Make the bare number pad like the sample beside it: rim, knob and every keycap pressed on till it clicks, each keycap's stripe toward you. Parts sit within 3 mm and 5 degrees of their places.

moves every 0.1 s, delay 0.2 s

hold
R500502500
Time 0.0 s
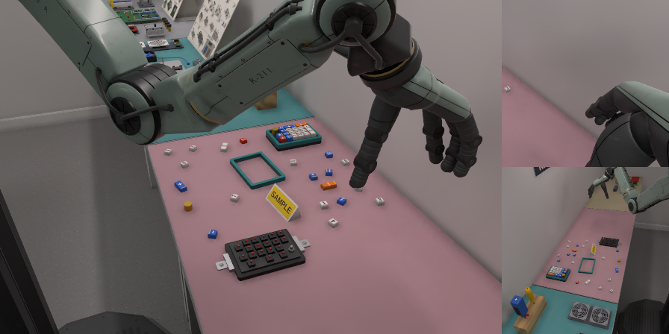C533 R546579369500600500593500537115t519487648i527625649m505626650r484626645e457565393

R500506500e500507500
R500510500e500511500
R500507500e500508500
hold
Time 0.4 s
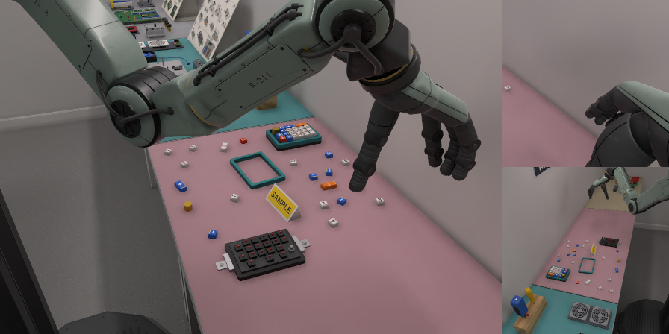C533 R546581369500600500593500537115t519487648i527625649m505626650r484626645e457568393

hold
hold
hold
hold
B500500497
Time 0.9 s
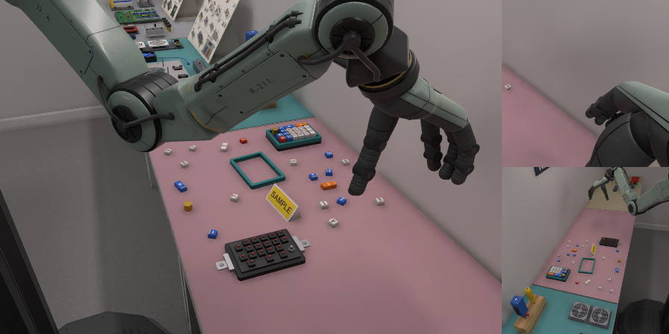C533 R546582369500600500593500537115t519487648i527625649m505626650r484626645e457568393

B500500490
B500500479
R499500499 B500500469
R499500498 B500500459
B500500451
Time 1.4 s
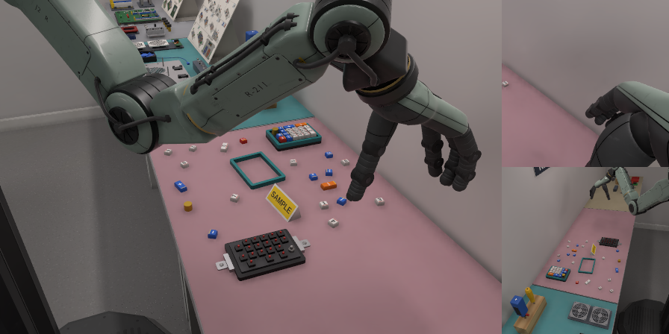C533 R543582362500600500595500533115t519487648i527625649m505626650r484626645e455568388

B500500446
B500500442
R499500500 B500500439
R499500499 B500500439
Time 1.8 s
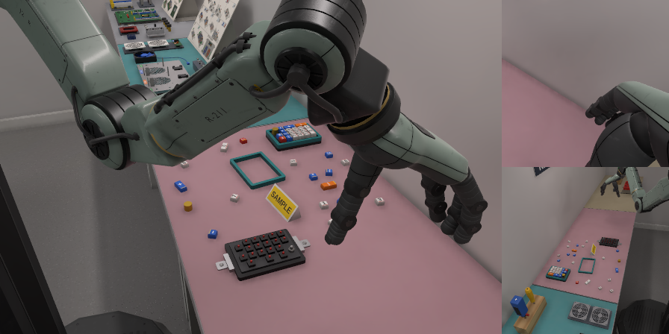C533 R532582337500600500598500518115t519487648i527625649m505626650r484626645e448568375

B500500441
B500500445
B500500451
R501499502 B500500458
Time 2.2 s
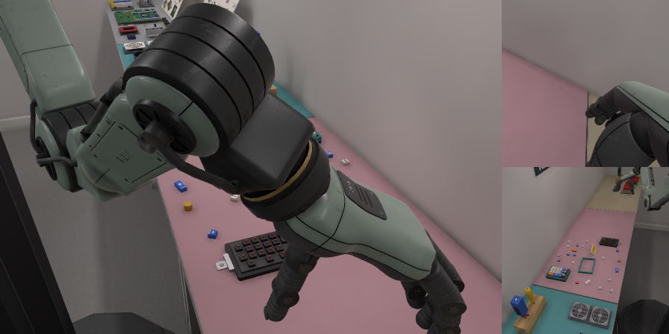C533 R512582309500600500600500499115t519487648i527625649m505626650r484626645e438568363

B500500467
R501500501 B500500476
B500500487
R501500501
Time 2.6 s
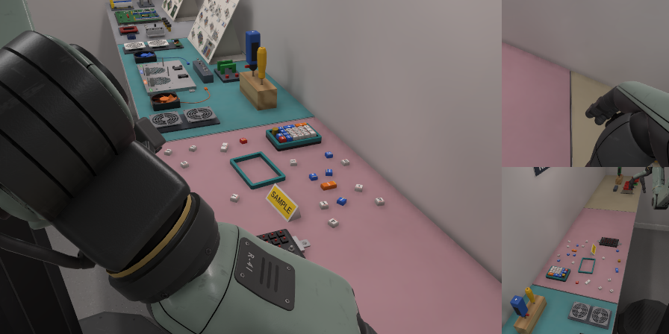C533 R498582293500600500599500487115t519487648i527625649m505626650r484626645e431568357

hold
hold
hold
R500500500
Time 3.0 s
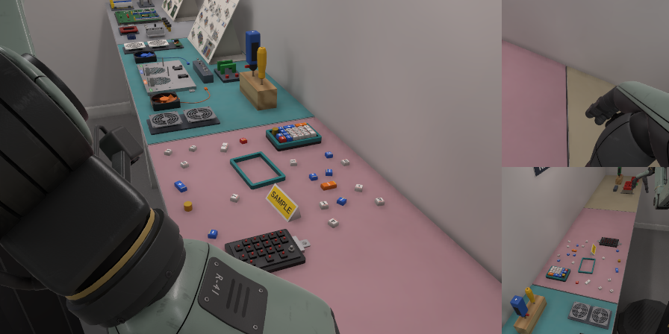C533 R496582292500600500599500486115t519487648i527625649m505626650r484626645e430568356

hold
hold
R500504513500499500500
R500508527500498500500
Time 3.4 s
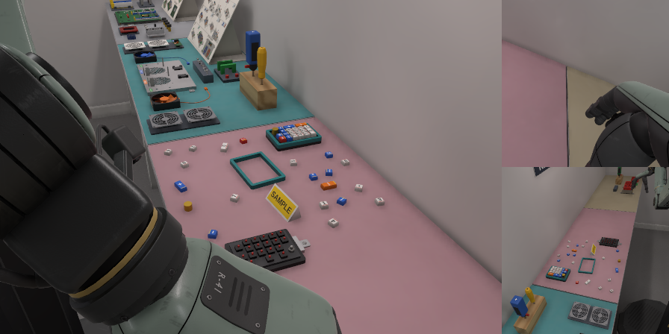C533 R496582292500600500599500486115t519487648i527625649m505626650r484626645e430568356

R500512541500496500500
R500515552500495500500
R500518559500495500500
R500519562501494500500
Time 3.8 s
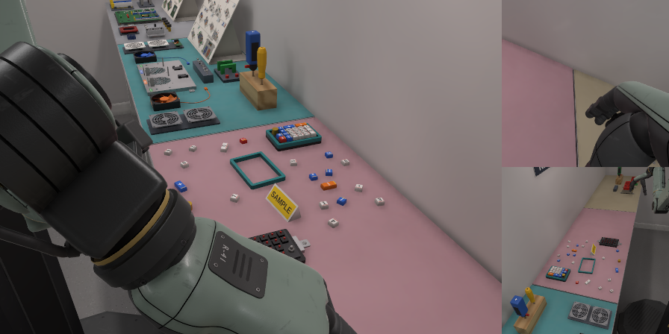C533 R496586306500600500599500490115t519487648i527625649m505626650r484626645e428578367

R500520563501494501500
R500520563501494501500
R500520563501494500500
R500520564501494500500
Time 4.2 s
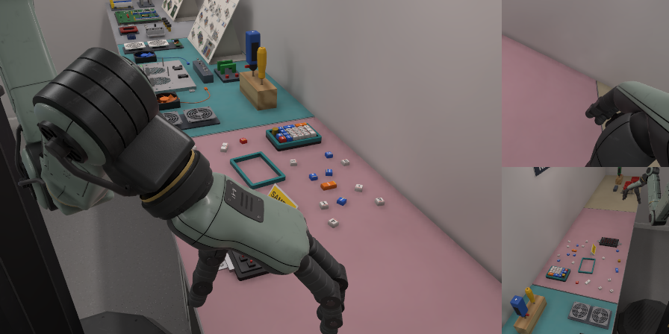C533 R497594333500600499600500498115t519487648i527625649m505626650r484626645e423589386

R499519564501494500500
R499519563501494500500
R500520563501494500500
R500520562501494500500
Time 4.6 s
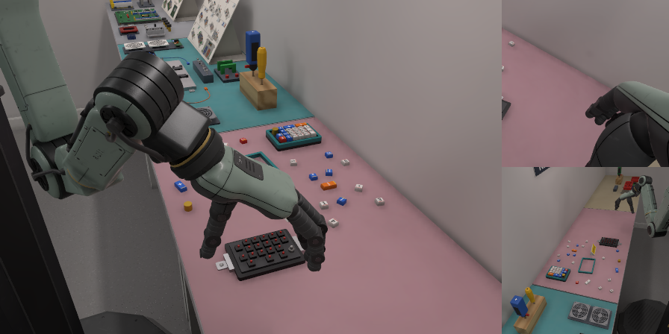C533 R497603361500600499600500507115t519487648i527625649m505626650r484626645e415597404

R500519562501494500500
R500519563501495500500
R500519563501495500500
R500519562501494500500
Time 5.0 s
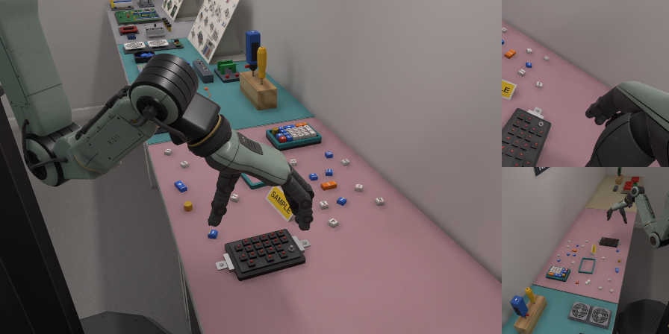C533 R497612390500600499599500516115t519487648i527625649m505626650r484626645e403599418

R500519561501494499500
R500519561501494499500
R500519559501494500500
R500518558502495500500
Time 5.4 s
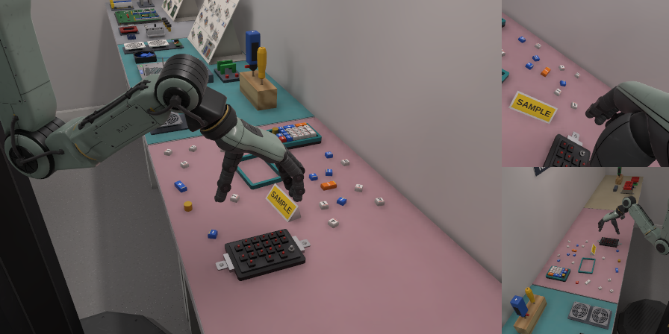C533 R497620417500600499597501524115t519487648i527625649m505626650r484626645e392600422

R500518557502495499500
R501518557501495499500
R501518559501495500500
R501518561501494500500
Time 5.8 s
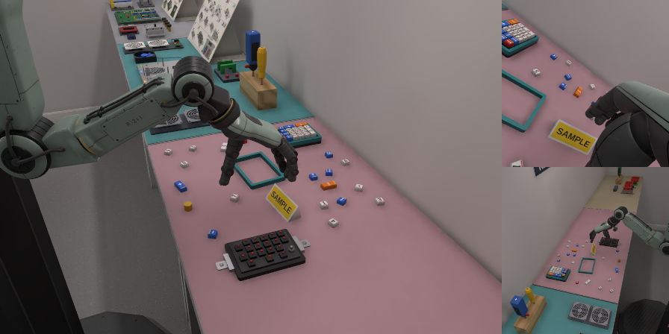C533 R497628443500600499595500532115t519487648i527625649m505626650r484626645e390600420

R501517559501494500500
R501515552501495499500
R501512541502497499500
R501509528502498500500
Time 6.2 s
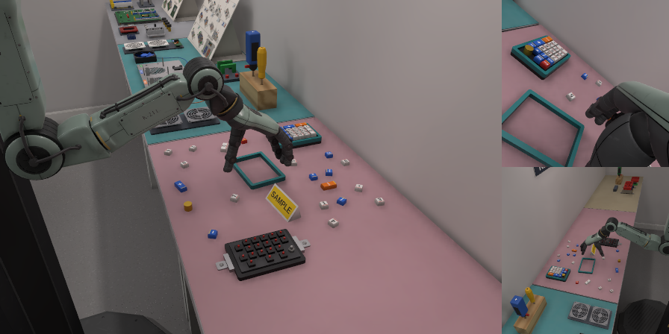C533 R497636469500600498592501540115t519487648i527625649m505626650r484626645e396600421

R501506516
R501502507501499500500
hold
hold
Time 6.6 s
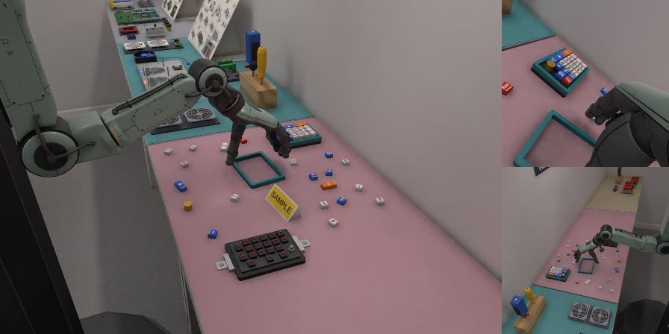C533 R498640480500600500590500543115t519487648i527625649m505626650r484626645e398600423

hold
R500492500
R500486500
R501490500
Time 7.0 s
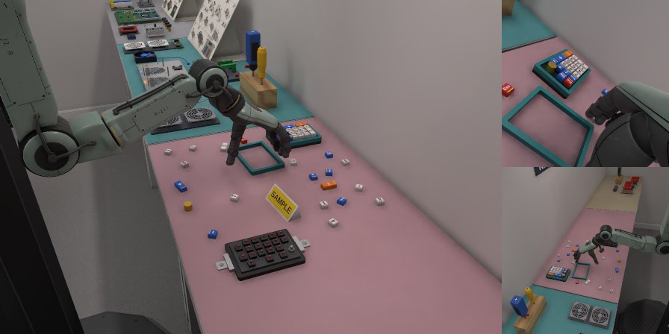C533 R498639480500600500590500543115t519487648i527625649m505626650r484626645e399600423

hold
R500499500
hold
R500500500 B499500500
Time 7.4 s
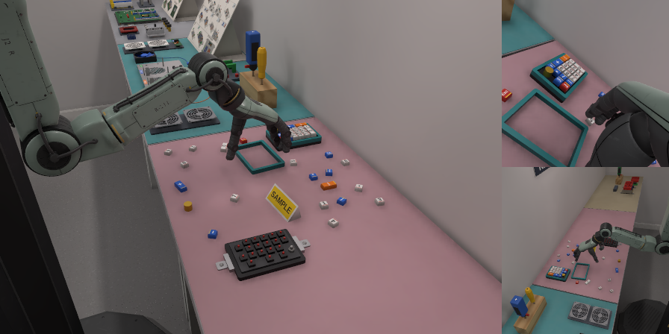C533 R498636480500600500590500543115t519487648i527625649m505626650r484626645e399600423

B491500500
B478500500
B466500500
B461500500
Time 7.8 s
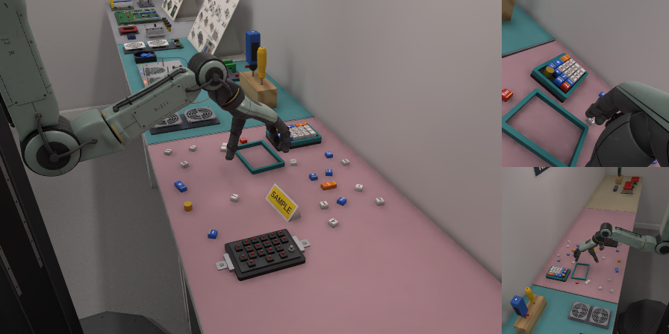C533 R496636480499600500590501543115t519487648i527625649m505626650r484626645e395600424

B463500500
B474500500
B489500500
hold
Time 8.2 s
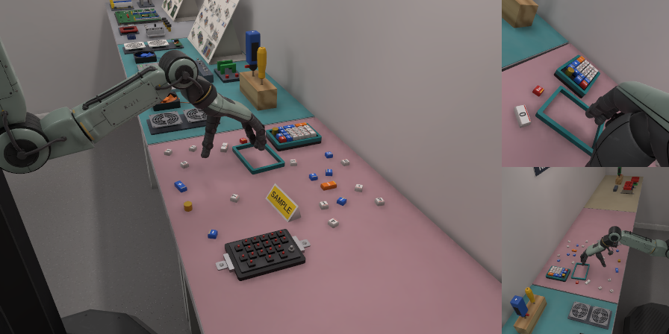C533 R478635483500600500590500543115t519487648i527625649m505626650r484626645e380600426

hold
hold
hold
hold
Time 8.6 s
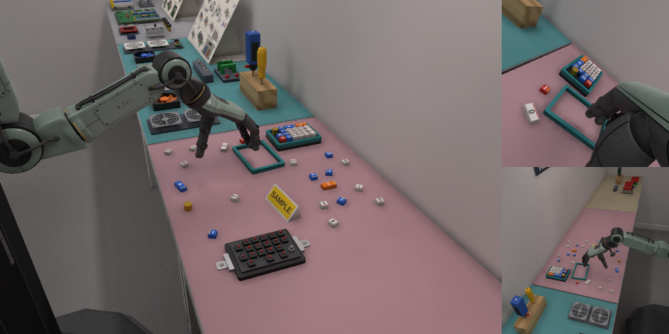C533 R479636483500600500590500543115t519487648i527625649m505626650r484626645e380600426

hold
hold
hold
hold
